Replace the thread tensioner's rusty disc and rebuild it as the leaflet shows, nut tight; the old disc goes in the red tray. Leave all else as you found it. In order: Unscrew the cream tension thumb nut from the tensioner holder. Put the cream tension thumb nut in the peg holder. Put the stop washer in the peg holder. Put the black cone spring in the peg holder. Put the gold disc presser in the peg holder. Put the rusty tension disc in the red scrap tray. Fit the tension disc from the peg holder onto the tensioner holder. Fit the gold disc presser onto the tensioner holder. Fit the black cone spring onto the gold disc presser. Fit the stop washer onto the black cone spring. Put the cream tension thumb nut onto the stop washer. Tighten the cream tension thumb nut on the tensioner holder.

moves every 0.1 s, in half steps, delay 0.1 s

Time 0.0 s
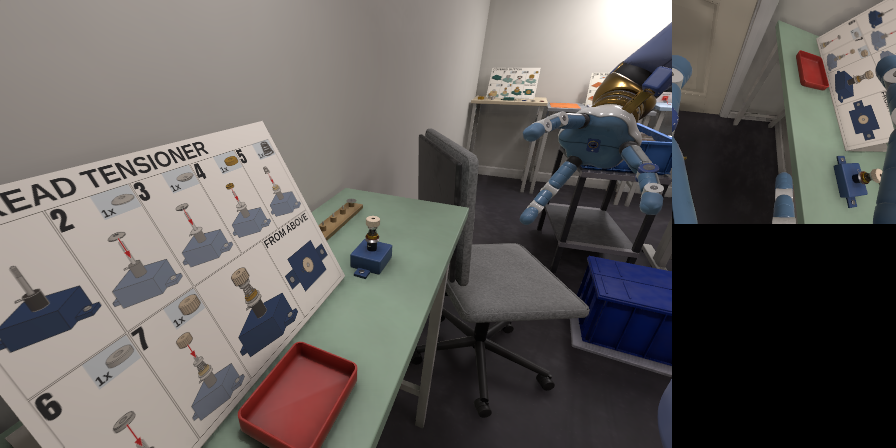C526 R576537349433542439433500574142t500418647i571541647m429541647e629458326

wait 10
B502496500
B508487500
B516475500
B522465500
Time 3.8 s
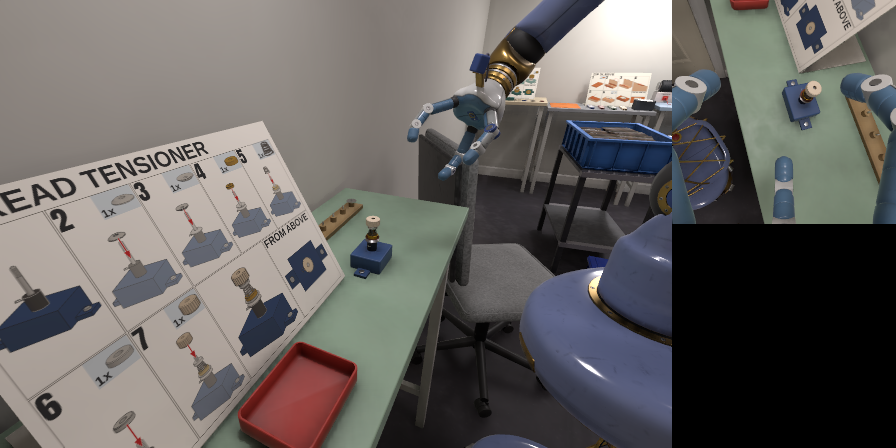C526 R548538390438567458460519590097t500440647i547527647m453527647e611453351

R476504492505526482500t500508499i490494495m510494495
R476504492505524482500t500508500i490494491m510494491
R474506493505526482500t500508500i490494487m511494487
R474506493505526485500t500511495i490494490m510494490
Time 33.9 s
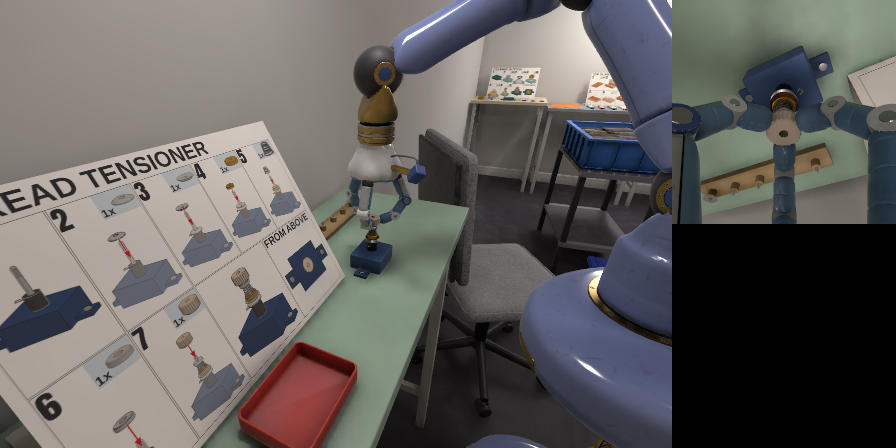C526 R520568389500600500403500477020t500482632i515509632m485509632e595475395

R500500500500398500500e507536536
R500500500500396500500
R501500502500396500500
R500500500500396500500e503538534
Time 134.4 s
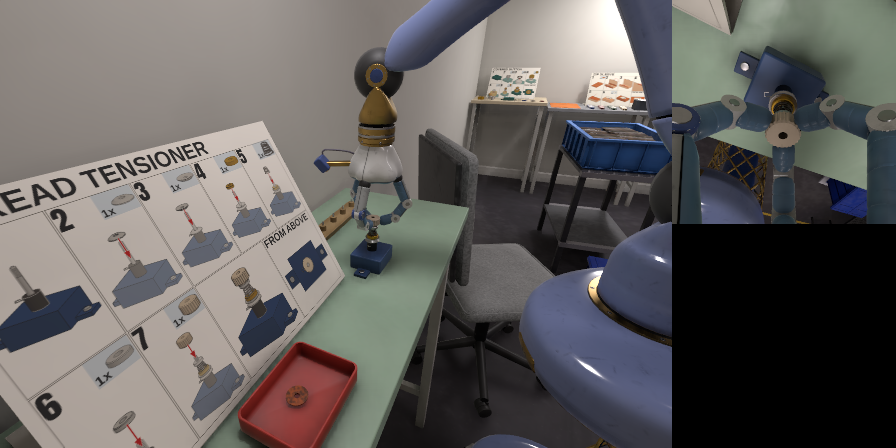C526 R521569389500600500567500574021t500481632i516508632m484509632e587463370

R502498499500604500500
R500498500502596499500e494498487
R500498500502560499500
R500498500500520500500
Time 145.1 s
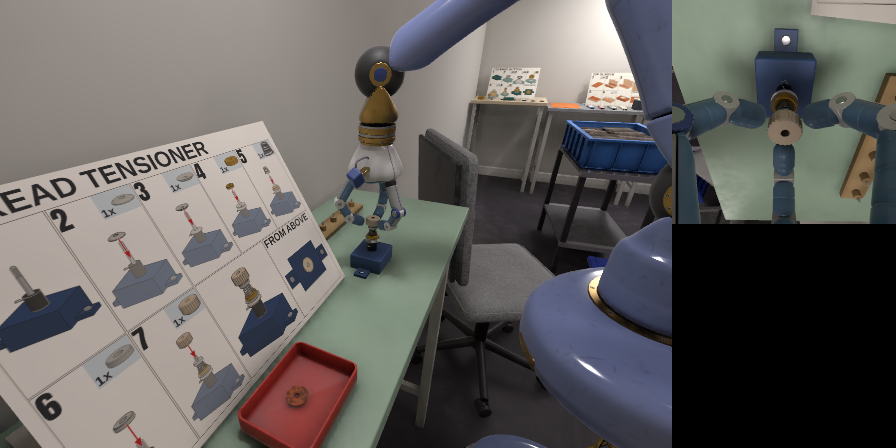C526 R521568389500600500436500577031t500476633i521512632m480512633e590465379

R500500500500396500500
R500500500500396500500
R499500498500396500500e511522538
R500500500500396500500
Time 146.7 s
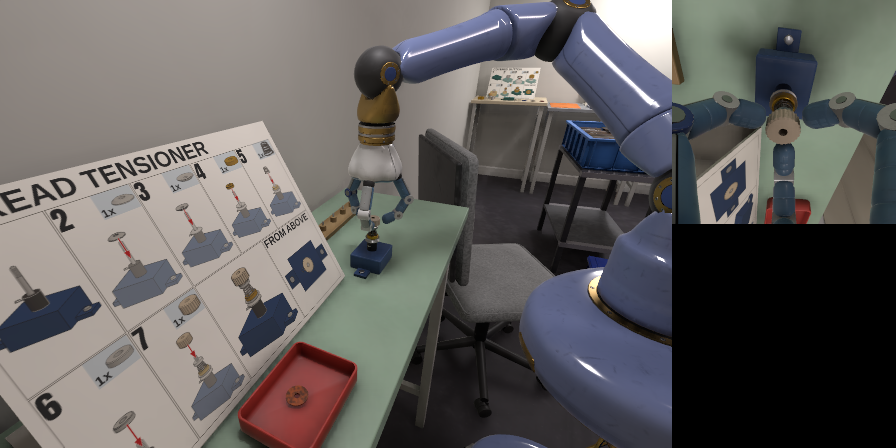C526 R521568389500600500578500437031t500476633i521512632m480512633e597493411

R500500500500398500500
R500500500500404500500
R502500499500440500500
Re497512507
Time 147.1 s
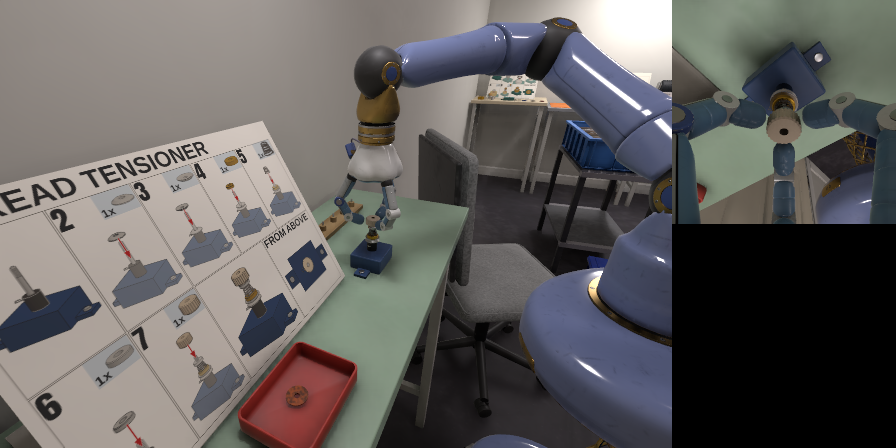C526 R521568389500600500600500495031t500476633i521512632m480512633e597498414

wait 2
R500500500500500500500
R500500500
Rt500505500i496498500m504497500
R499500498500502500500
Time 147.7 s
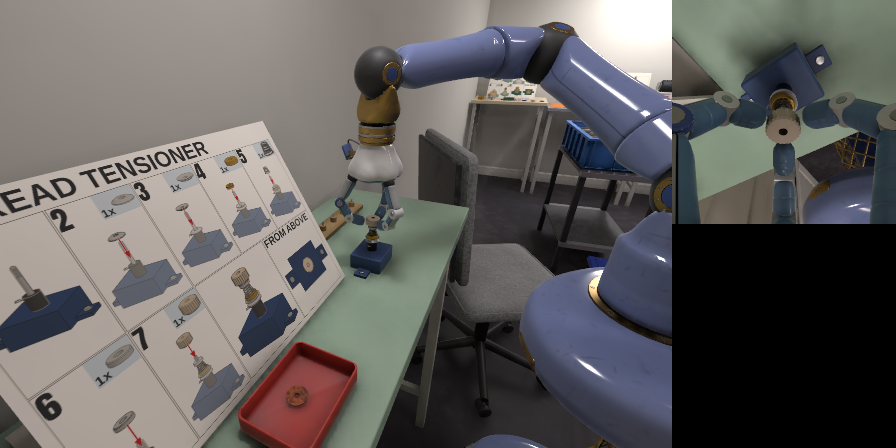C526 R521568389500600500600500498031t500476633i521512632m480512633e597500415

R500500500500504500500t500505500i496497500m505498500
R500500500500506500500t500499500i496497500m504498500
R500500500500530500500t500500498i498498498m502499498
R500500500500570500500t500503497i495497496m505497496
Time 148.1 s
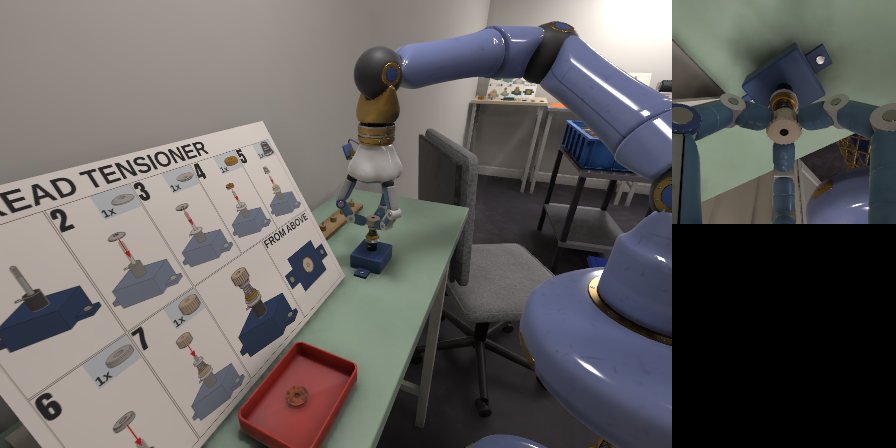C526 R521568389500600500600500495023t500480633i517510633m484509633e597500415

R500500500502596499500t500506496i492496494m507496494e500468481
R500498500500602500500t500505498i493497496m506495496
R500498500500604500500t500506498i493498496m506495496
R500498500500606500500t500505498e500462474
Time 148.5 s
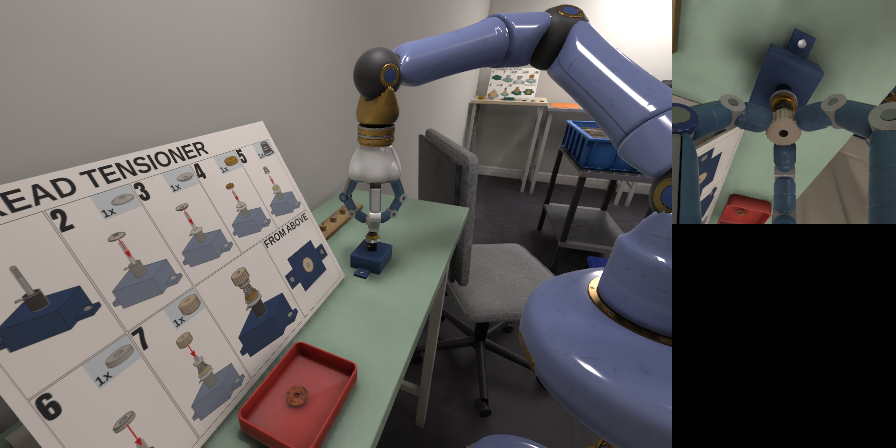C526 R521568389500600500577500436021t500481631i517508631m485509631e597493411

R500498500500604500500i493498497
R500498500500604500500
R500498500500604500500e496464469
R502498499500604500500
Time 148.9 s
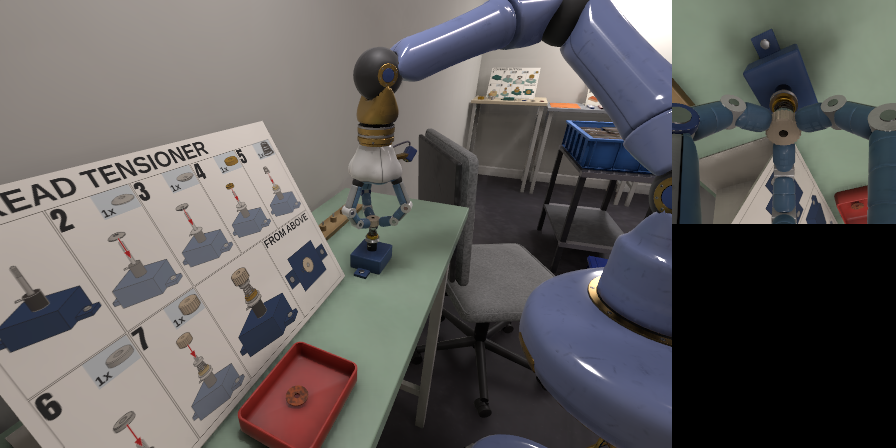C526 R520568389500600500496500400021t500481632i516509632m485509632e596482403

R502498499500604500500e494466466
R502498499500604500500
R503498501500604500500
R502498499502604499500e491472465
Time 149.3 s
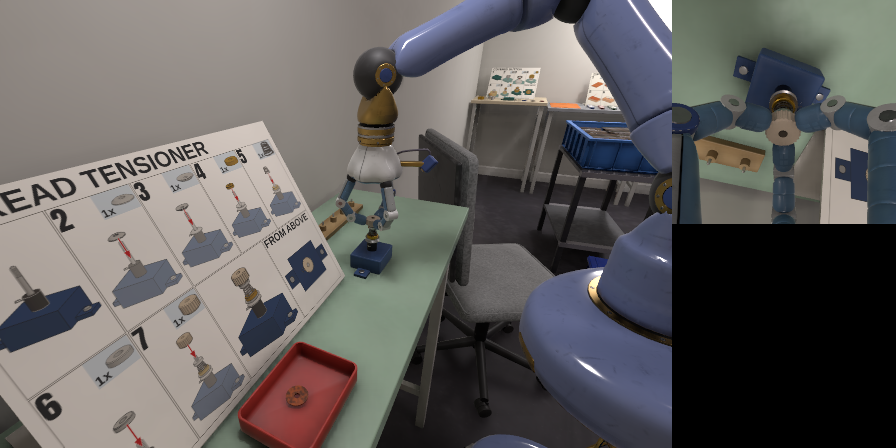C526 R520568389500600500432500427021t500481632i515509632m484509632e595476397

R502498499500604500500
R502498499500606500500m507494496
R502498499500604500500
R502498499500602500500e493482467
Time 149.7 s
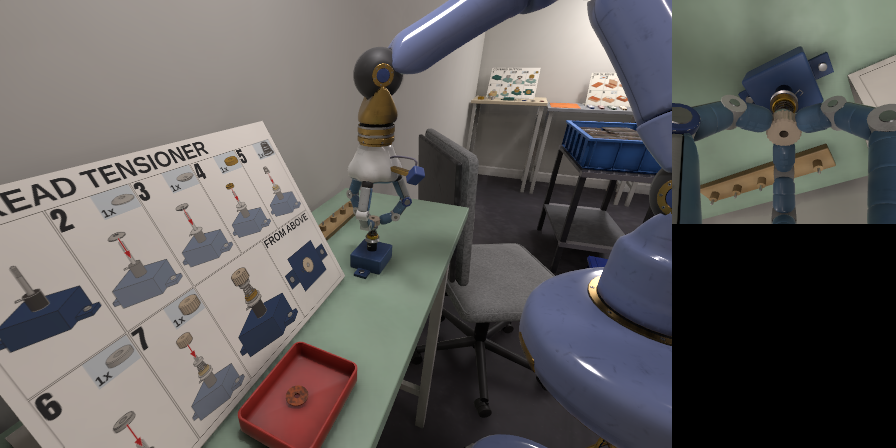C526 R520568389500600500400500499021t500482632i515509632m484509632e593470388

R502498499500604500500
R502498499500604500500
R502498499500602500500e490486470
R502498499500604500500
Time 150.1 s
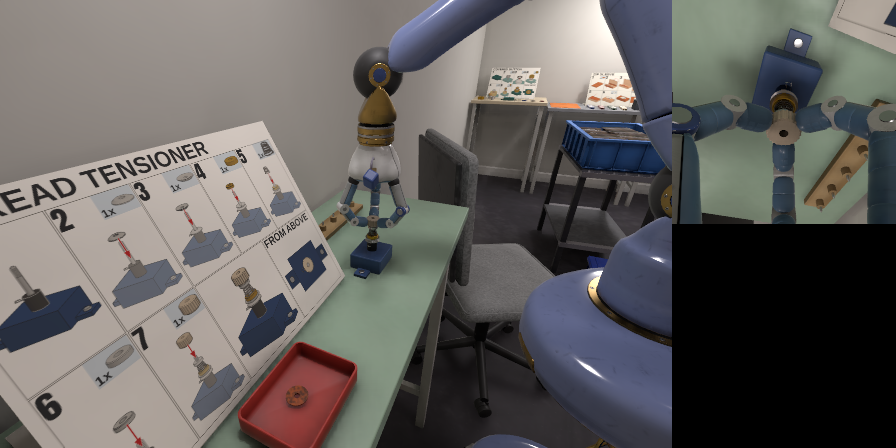C526 R520569389500600500430500571021t500481632i515510632m484509632e591466380

R502498499502604499500
R502498499502604499500e491492475
R500498500500604500500
R502498499501602502500
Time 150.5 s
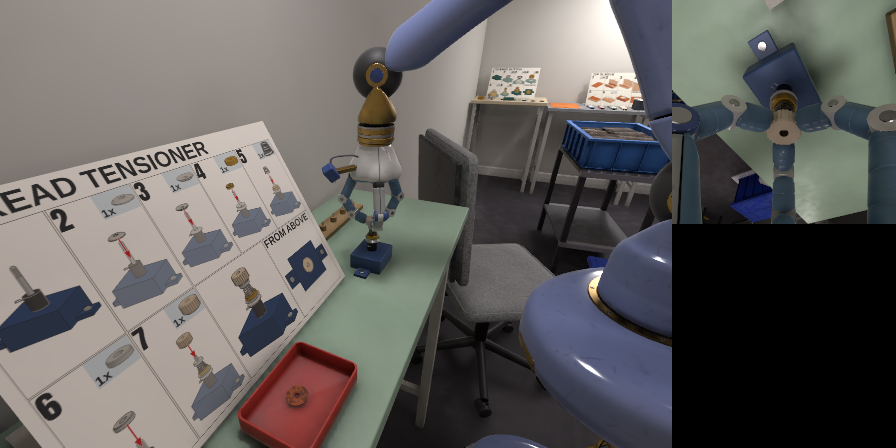C526 R521569389501600500504500600021t500481632i516509632m484509632e588464374

R501498497501602502500
R500498500500604500500i493496496m506494495e494496483
R500498500500606500500
R500498500500604500500
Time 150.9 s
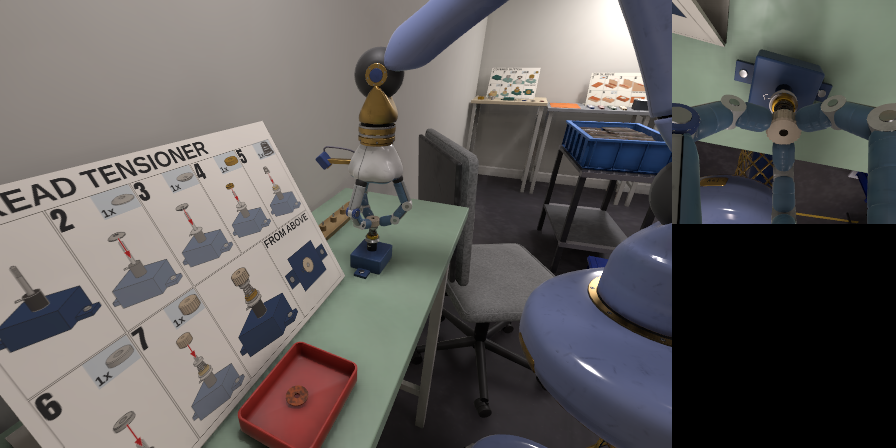C526 R521569389500600500574500567021t500481632i516509632m484509632e587463369

R499498498500580500500
R499498498502538499500
hold
Rt500504498i495497496m505495496
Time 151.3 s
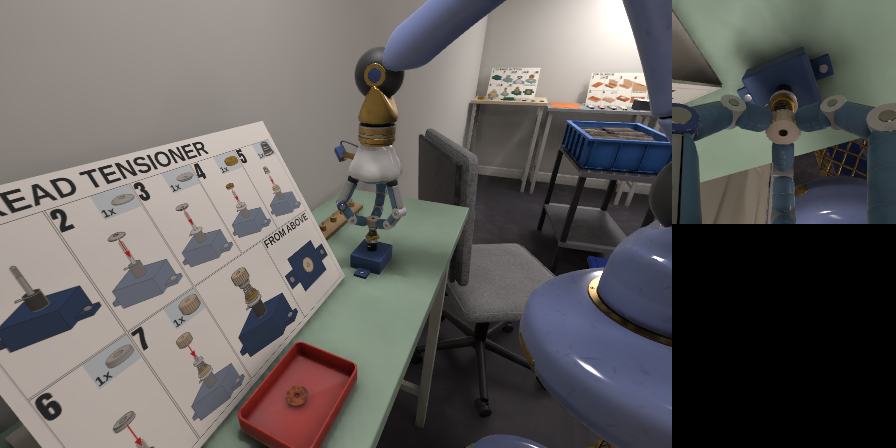C526 R521569389500600500599500516021t500481632i516509632m484508632e585462366

R500498500i494497496m506494496
Rt500502499i497498498m503497498
R500498500500498500500t500500499i499500500m501500500
R500498500500494500500t500499500i501500500m499500500
R500500500500492500500t500499500i501501500m499501500
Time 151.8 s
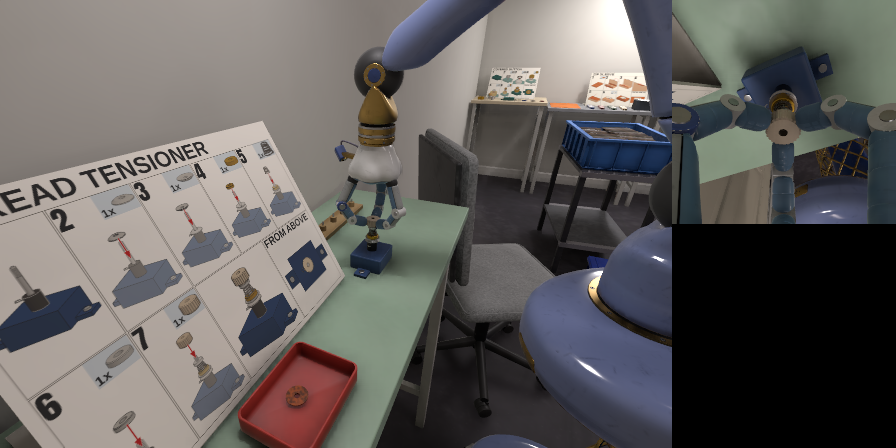C526 R521569389500600500599500517022t500480632i516509632m484509633e585462366

R500500500500470500500t500498500i502501500m498501500
R500500500500430500500t500497499i502501499m498501499e508502519
R500500500500404500500t500497499i503501499m497502499
R500500500499398498500t500498500
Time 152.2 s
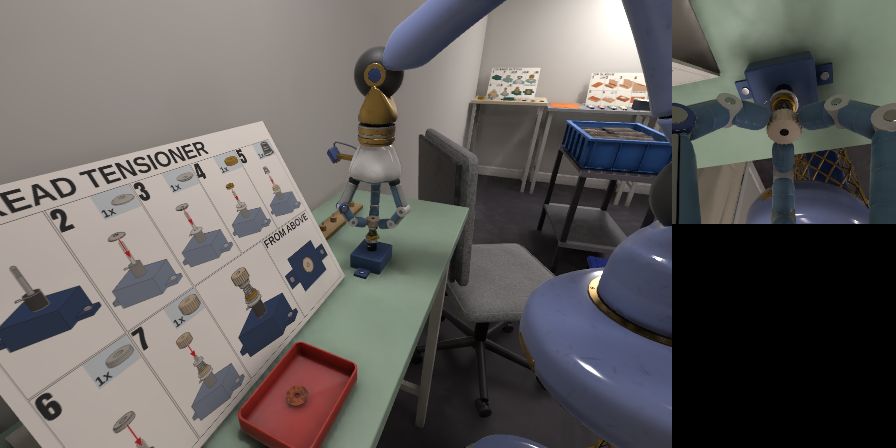C526 R521568389500600500590500544027t500478632i518511633m482510633e586462368

R500500500499396498500i502501500
R500500500500394500500e511506524
R500500500498394501500
R500500500498398501500m500501501
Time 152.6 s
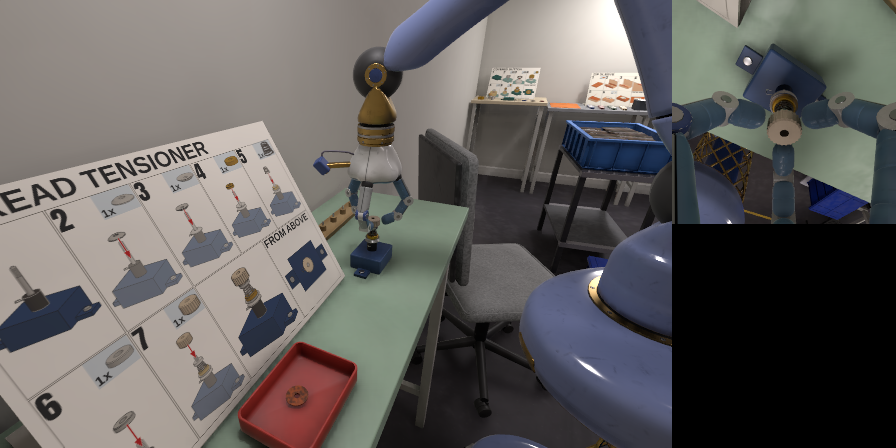C526 R520568389500600500530499595031t500476632i520511632m480511632e588463372

R500500500500396500500
R500500500500396500500e510512530
R500500500499396498500
R501500502500398500500
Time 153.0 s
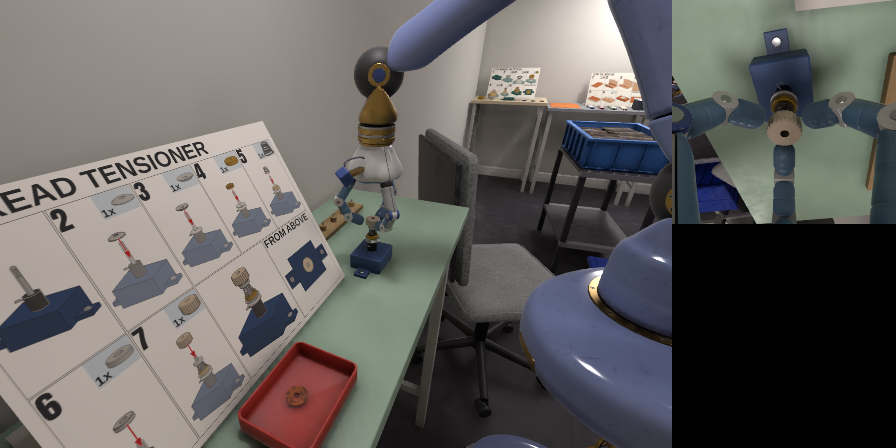C526 R521569389500600500443500582032t500476632i521512632m479512633e590466380

R500500500500398500500e513516535
R502500499500396500500
R500500500499396498500
R500500500499396498500e509524539
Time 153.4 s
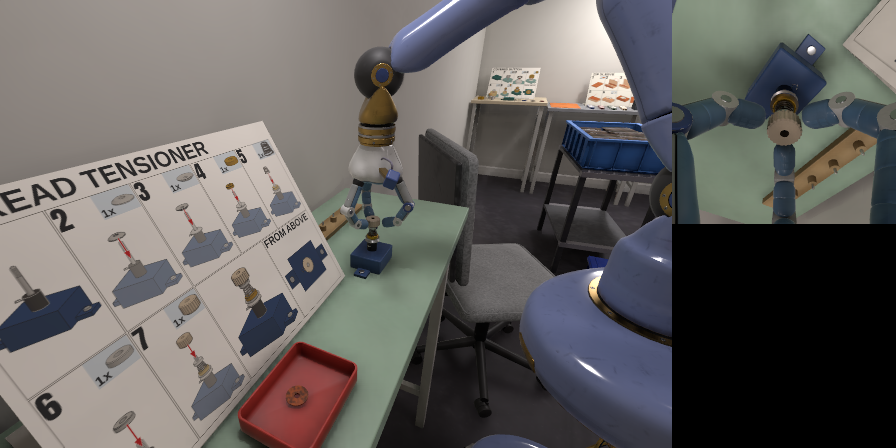C526 R521568389500600500404500526032t500476632i521512632m479512633e593468385

R500500500500396500500
R500500500500396500500e510528541
R499500498500398500500i500500501
R500502500500396500500
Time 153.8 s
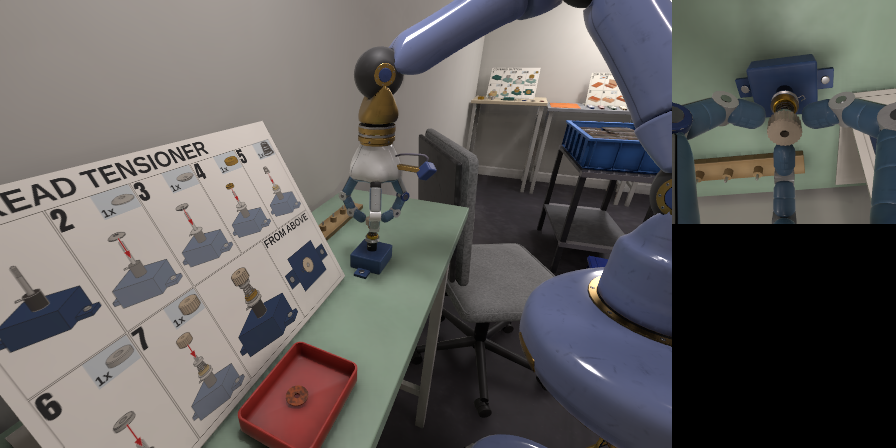C526 R521568389500600500414500448032t500476632i521512632m479512633e595474394

R502502499500396500500e506536539
R500500500499396498500
R500500500499396498500
R500500500500396500500
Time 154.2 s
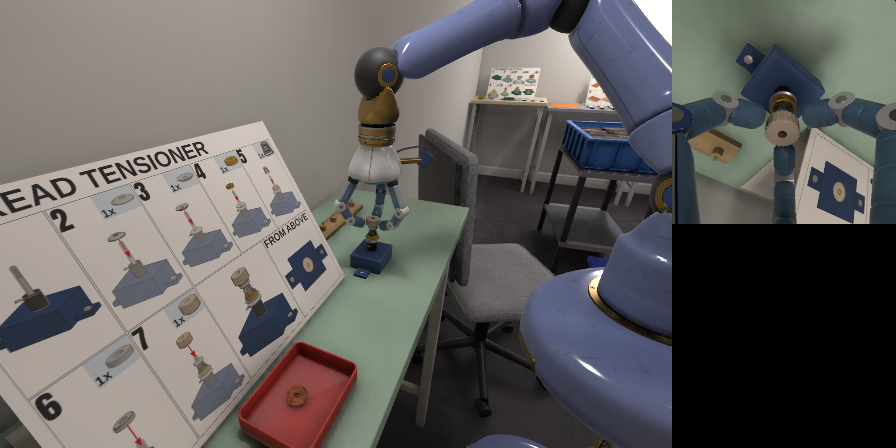C526 R521568389500600500477500403032t500476632i521512633m479512633e596482402

R500500500500396500500e504540531
R500500500500396500500
R499500498500396500500
R501500497500396500500e500538526
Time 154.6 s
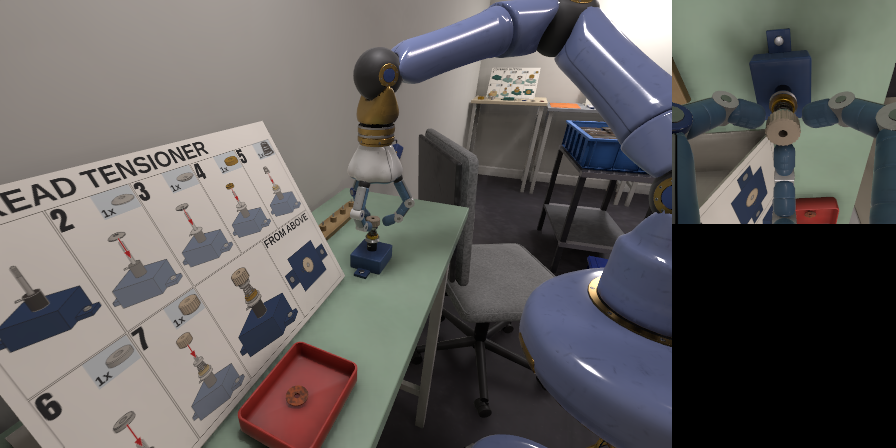C526 R521569389500600500555500416032t500476632i521512633m479512633e597490409

R500500500500396500500
R501500502500396500500
R500500500500420500500e498530516
R499500498500464500500
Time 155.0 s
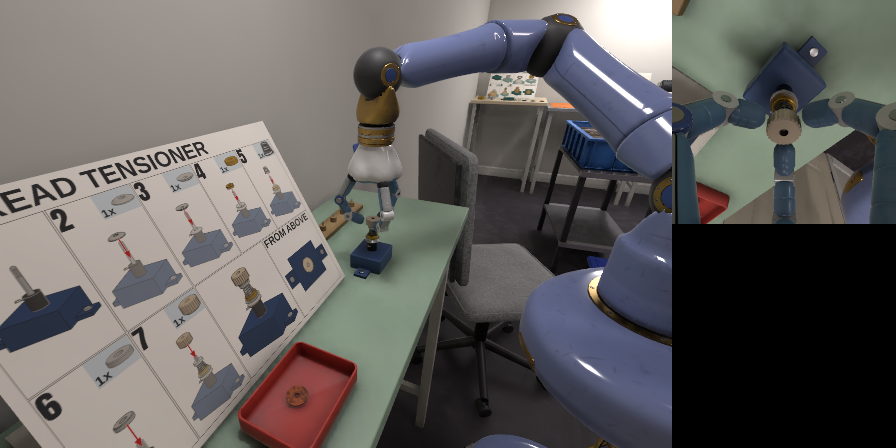C526 R521568389500600500598500482032t500476632i521512633m479512633e597498414

hold
hold
hold
hold
hold
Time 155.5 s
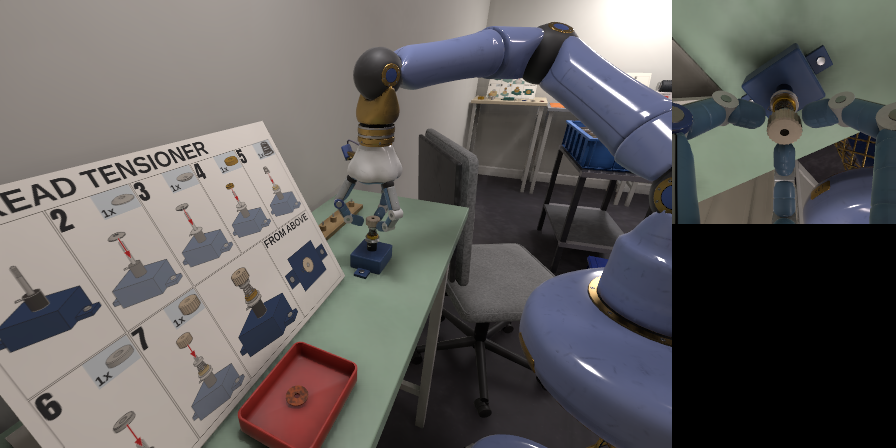C526 R520568389500600500600500498032t500476632i521512633m479512633e596500415

R500502500
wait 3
Rt500505501i495498500m505497500
R502500499500502500500
R502500499500506500500i495497499
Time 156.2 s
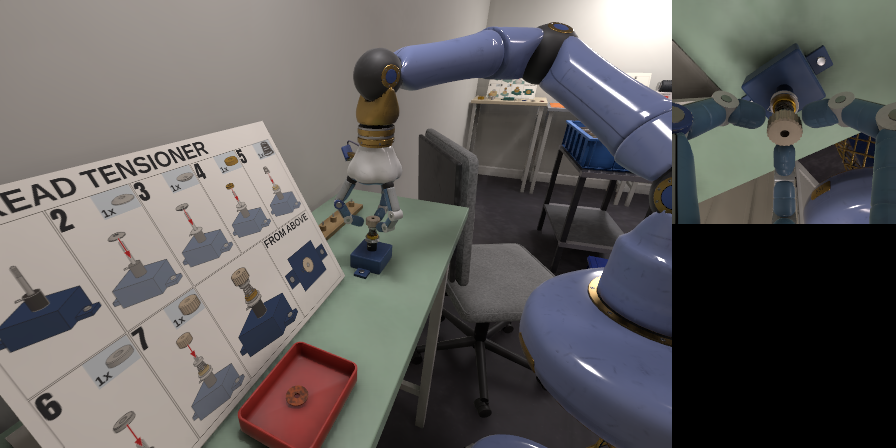C526 R520569389500600500600500498030t500477632i520511633m480512633e596500415

R500498500500514500500t500504500i499500500m505497500
R500498500500546500500t500504496i493496495m506496495
R500500500500580500500t500508493i486492490m512492490e501474487
R500500500500596500500t500512491i481489485m517490485
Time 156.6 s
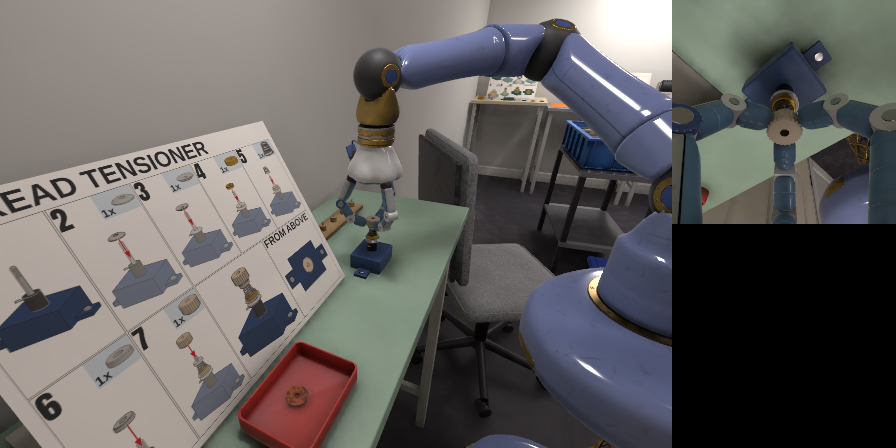C526 R521569389500600500598500480022t500481633i518510633m485509633e596498414

R500498500500598500500t500514491i480489484m518490485
R500496500500600500500t500515490i479489483m520489483e502466477
R500496500500598500500i478488482
R501496502500598500500
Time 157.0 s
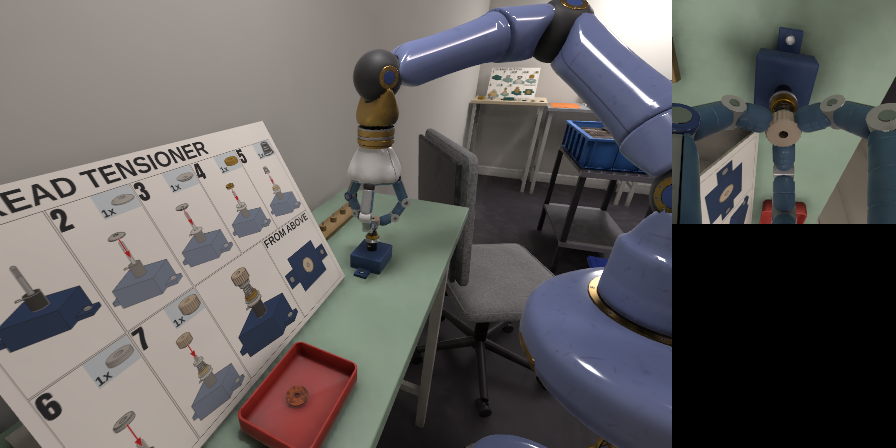C526 R520569389500600500558500418019t500482631i516508631m486508631e597491409

R502496499500598500500m520489483e499464472
R502496499500598500500
R503496501500598500500
R503496501500600500500e496468469
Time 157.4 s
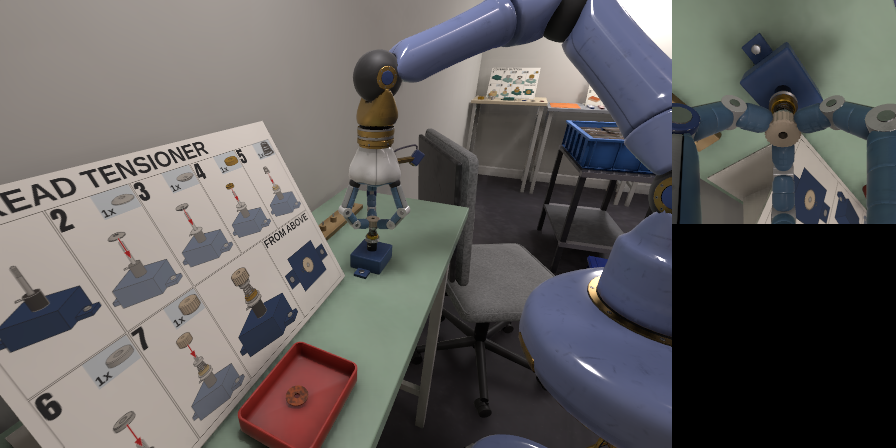C526 R520569389500600500485500401019t500482631i515509631m485508631e596482403

R502496499500600500500
R502496499500598500500
R502496499500598500500e494472466
R503496498500598500500
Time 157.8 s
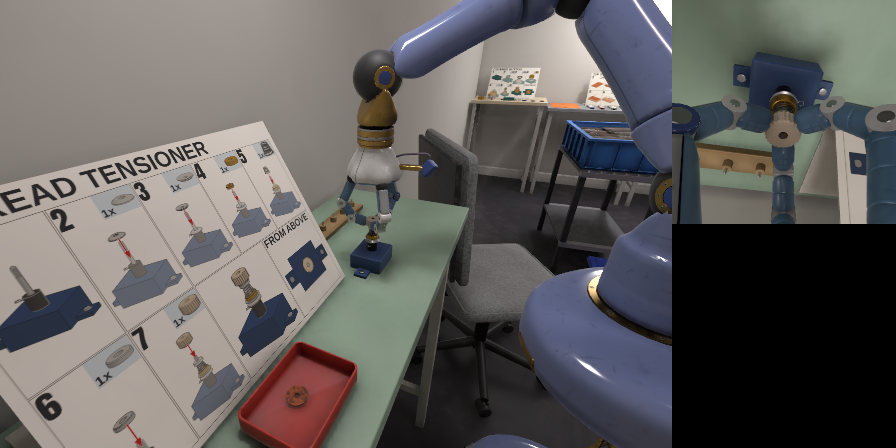C526 R520569389500600500421500439019t500482631i515509631m485508631e595475395

R503496498500594500500
R503496498500578500500
R503496498500560500500i480487483m521489483e497488481
R503496498500552500500
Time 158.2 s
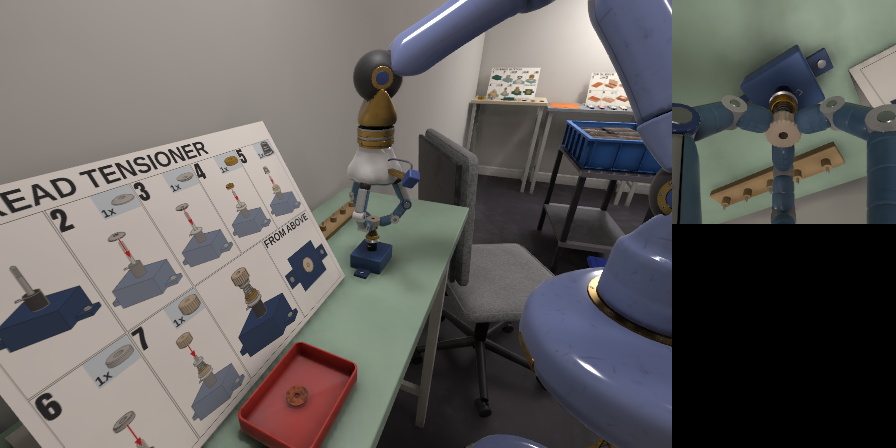C526 R520569389500600500400500504019t500482631i515509631m485508631e593470388

R503496498500550500500
R502496496500550500500
R502496496500550500500
R502496496500550500500
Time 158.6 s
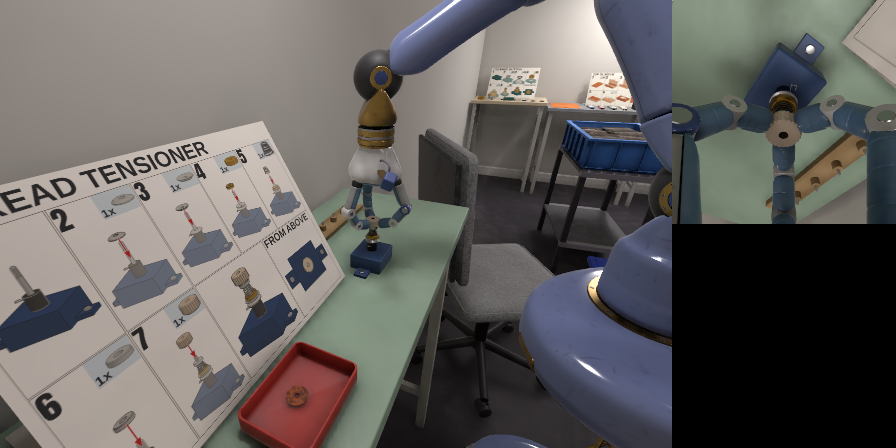C526 R520569389500600500410500543019t500482631i515509631m486508631e592468384

R501496497500552500500e497494488
R501496497500552500500
R501496497500550500500
R501496497500550500500
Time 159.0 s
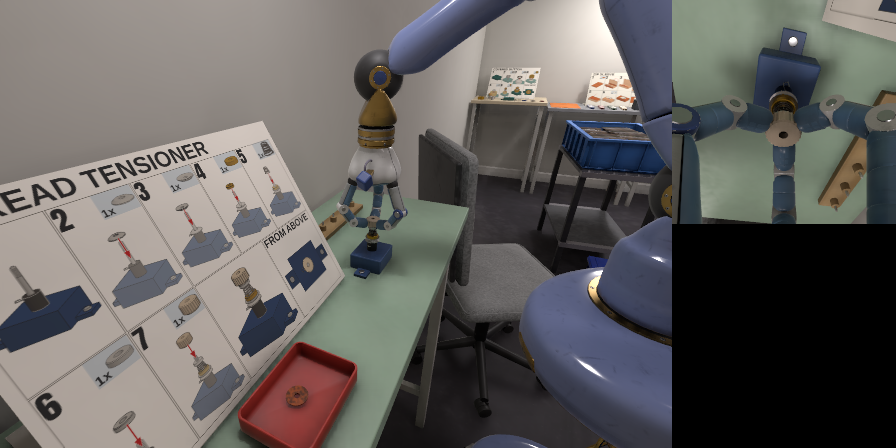C526 R520569389500600500434500575019t500482631i515508632m486508631e591466381

R501496497500550500500
R501496497502550499500
R501496497502552499500
R501496497500552500500
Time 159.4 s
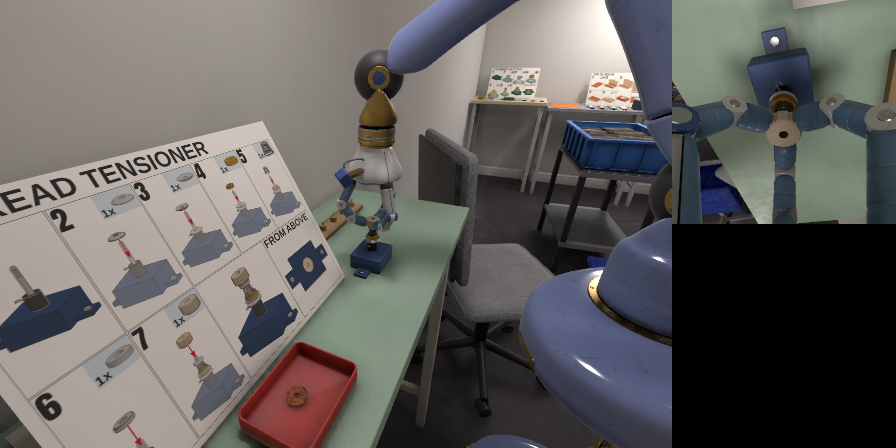C526 R521569389500600500468500595019t500482631i516507632m486509631e589465377

R501496497500550500500e497498492
R498496497500550500500t500515489i477490482m519487483
R498496497500552500500
R499496498500552500500
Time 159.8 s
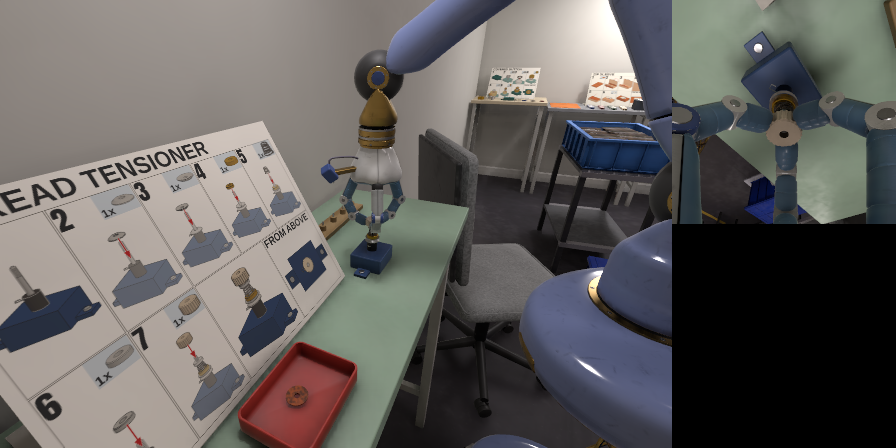C526 R521569389500600500507500600019t500482631i517507632m487510631e588464375

R499496498500552500500
R499496498500552500500m518485483
R499496498500550500500
R499496498500538500500i475493481m517483483
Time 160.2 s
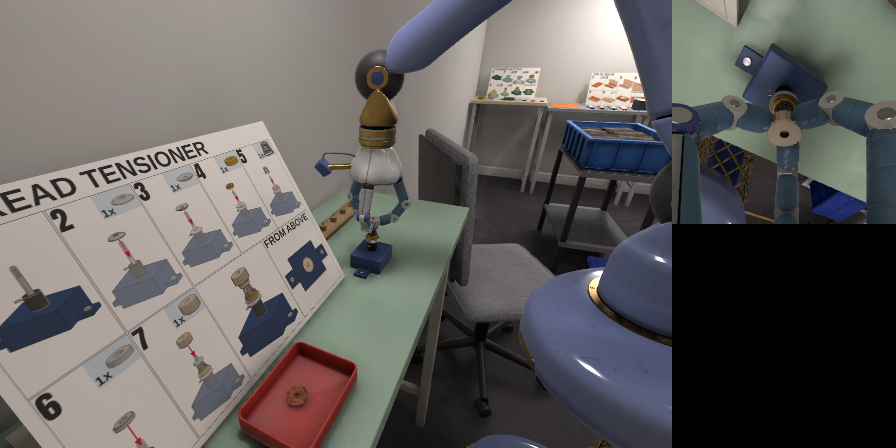C526 R521569389500600500545500589019t500482631i518506632m488511631e587463371

R499496498500524500500
R499496498502518499500i475495482m515481483
R499496498502518499500
R501496497500518500500m515479482
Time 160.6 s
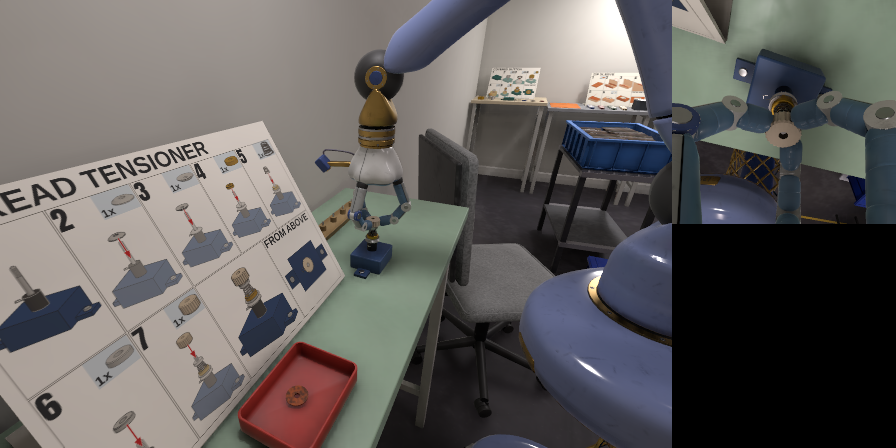C526 R521569389500600500564500577019t500482631i517505631m489513631e586463370

R499496498500518500500
R500496500500518500500e502500503
R500496500500518500500i475496482m515478482
R500496500500518500500
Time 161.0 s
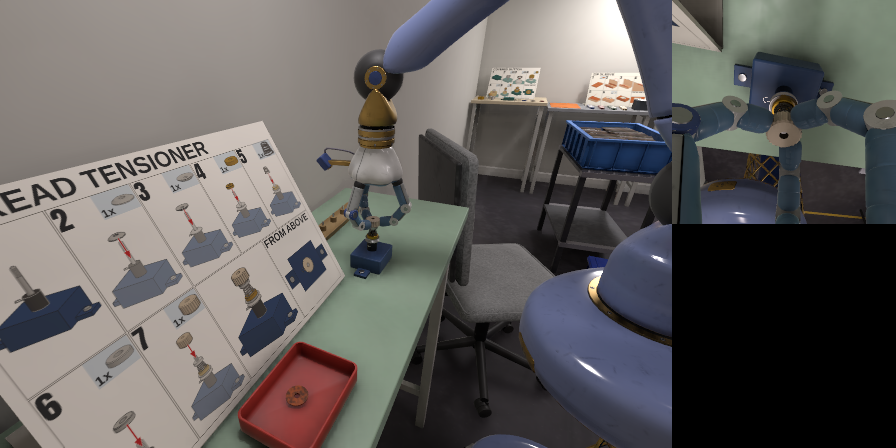C526 R521569389500600500574500568019t500482631i517505631m489513631e586463370

R499496498500518500500i474497482m514478482
R499496498500518500500
R499496498500518500500
R500500500500500500500i474498482m515477481
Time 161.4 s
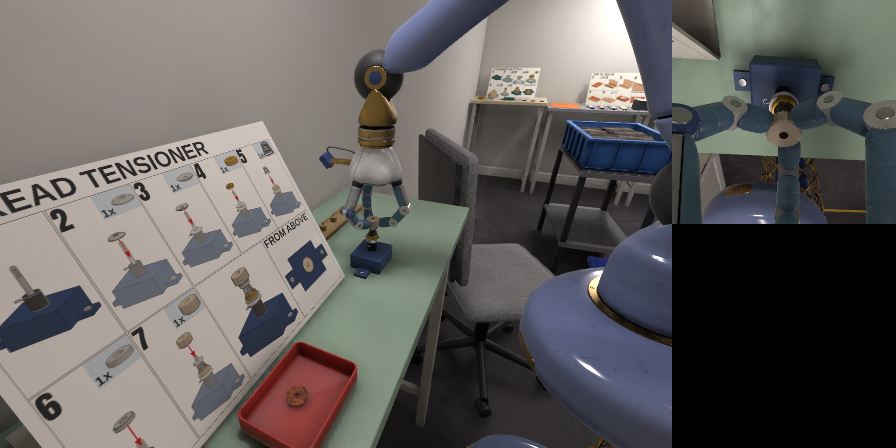C526 R521569389500600500582500558019t500482631i517505631m488512631e586463369

hold
hold
hold
hold
Rt500514490i476495483m516480482
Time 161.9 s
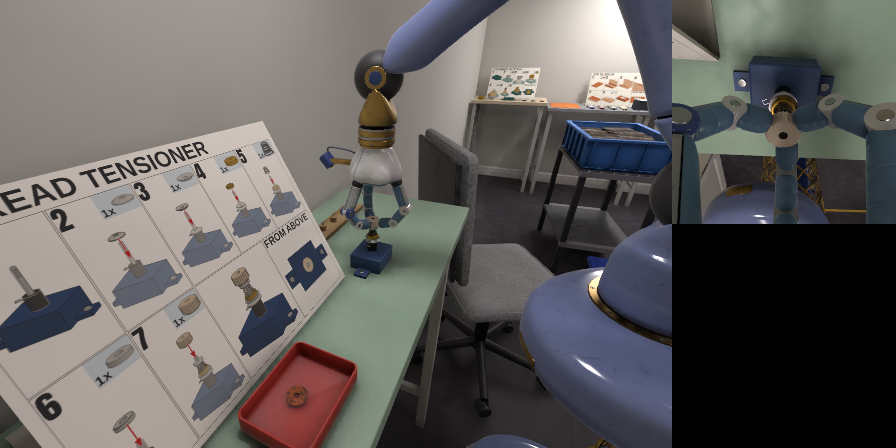C526 R521570389500600500581500559018t500482631i515507631m487510631e586463369

R499498498t500507496i487498493m509491493
Rt500499500i499500500m501500500
R500496500i500501500m499500500
Rt500498500i500501500m499499500
Rt500498499i500501499m498499499
R500496500t500497499i502502499m498500499
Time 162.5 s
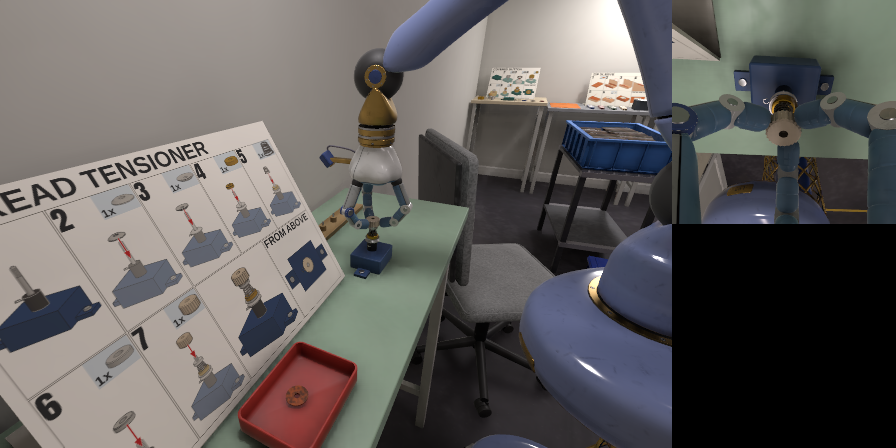C526 R521569389500600500581500558023t500480632i518508632m485512633e586463369

R499482498t500490502i508506500m490503500
R503464498501500502500t500488504i513510503m483507503
R511452495507500510500t500489506i511508505m486506505
R520448490510500520500t500494504m492503504
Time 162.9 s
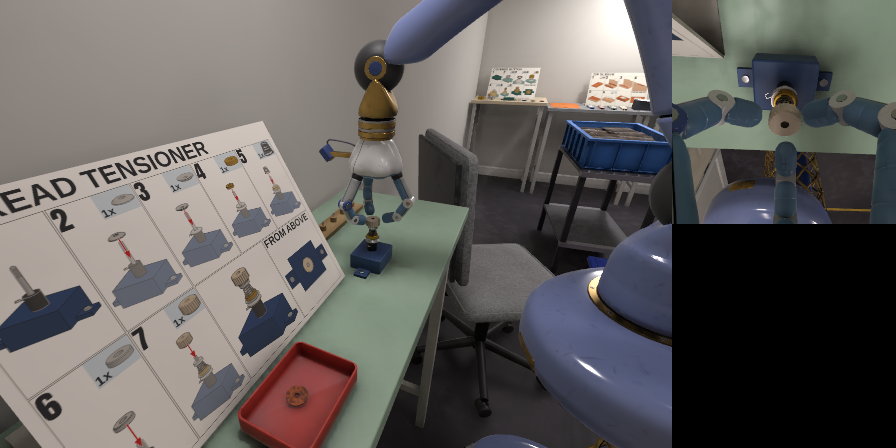C526 R521565389499600500581500558040t500471633i524513633m477515633e588461367

R531442485512500526500t500497502
R540440481513500527500
R539444479512500526500
R534450483513500523500
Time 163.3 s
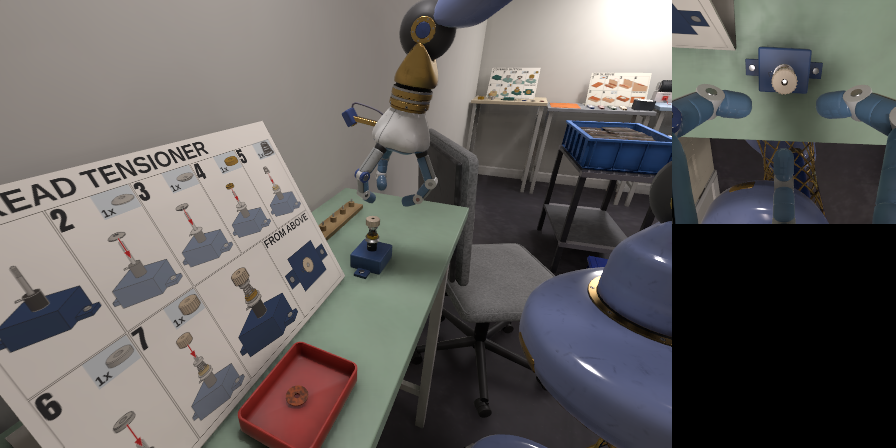C526 R527552386481598510581510558055t500465637i531517637m469518637e604454348

R522462490508500516500
R513476494504500509500
R504488499503500505500
R500492500
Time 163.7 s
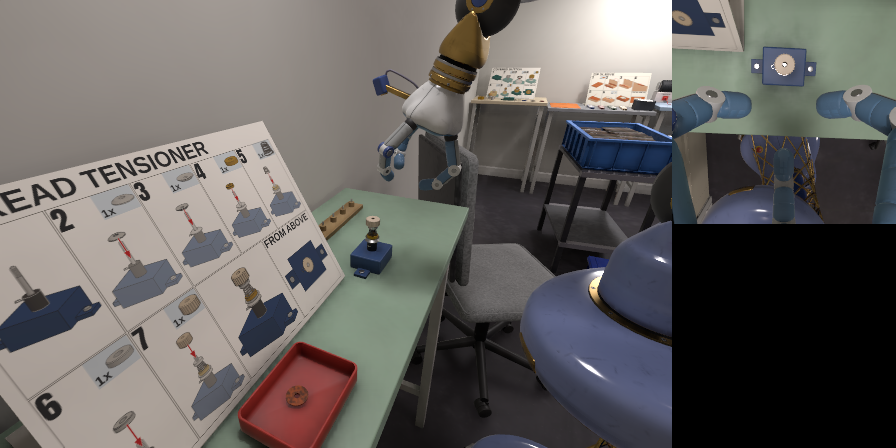C526 R532544383468593517579517559055t500465637i531517637m469518637e614453332

hold
hold
R500500500
hold
